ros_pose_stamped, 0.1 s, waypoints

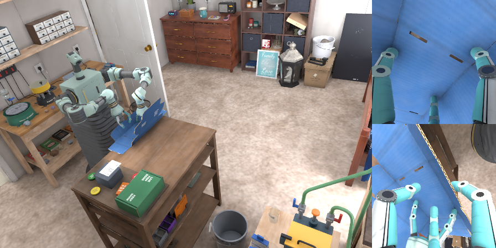R 437 -64 906, 33 0 -94, -48 86 -17, 63, tips 0 -38 147, 37 21 147, -32 19 147. L 528 56 854, 0 0 -100, 50 87 0, 142, tips 0 83 146, 70 -41 147, -72 -41 146. Base. Camera 1804 -1106 2053, -49 63 -60, 84 53 -13
right_pose: {position: {x: 0.4373, y: -0.0637, z: 0.9059}, orientation: {x: -0.257, y: 0.952, z: -0.046, w: 0.162}}
right_gripper: {position: 0.0626}
right_thumb: {thumb_x: 0.0000, thumb_y: -0.0378, thumb_z: 0.1469}
right_index: {index_x: 0.0373, index_y: 0.0209, index_z: 0.1474}
right_middle: {middle_x: -0.0322, middle_y: 0.0188, middle_z: 0.1472}
left_pose: {position: {x: 0.5279, y: 0.0564, z: 0.8545}, orientation: {x: 0.258, y: 0.966, z: -0.001, w: 0.000}}
left_gripper: {position: 0.1421}
left_thumb: {thumb_x: 0.0000, thumb_y: 0.0825, thumb_z: 0.1461}
left_index: {index_x: 0.0702, index_y: -0.0415, index_z: 0.1468}
left_middle: {middle_x: -0.0720, middle_y: -0.0409, middle_z: 0.1462}
base: {forward: 0.0000, left: 0.0000, turn_left: 0.000}

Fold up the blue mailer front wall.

right_pose: {position: {x: 0.4492, y: -0.0633, z: 0.9082}, orientation: {x: -0.261, y: 0.958, z: -0.028, w: 0.114}}
right_gripper: {position: 0.0481}
right_thumb: {thumb_x: 0.0000, thumb_y: -0.0379, thumb_z: 0.1469}
right_index: {index_x: 0.0267, index_y: 0.0152, index_z: 0.1444}
right_middle: {middle_x: -0.0324, middle_y: 0.0187, middle_z: 0.1471}
left_pose: {position: {x: 0.5272, y: 0.0568, z: 0.8479}, orientation: {x: 0.268, y: 0.963, z: -0.003, w: 0.004}}
left_thumb: {thumb_x: 0.0000, thumb_y: 0.0806, thumb_z: 0.1469}
left_index: {index_x: 0.0700, index_y: -0.0412, index_z: 0.1471}
left_middle: {middle_x: -0.0691, middle_y: -0.0408, middle_z: 0.1471}
base: {forward: -0.0001, left: 0.0003, turn_left: 0.000}
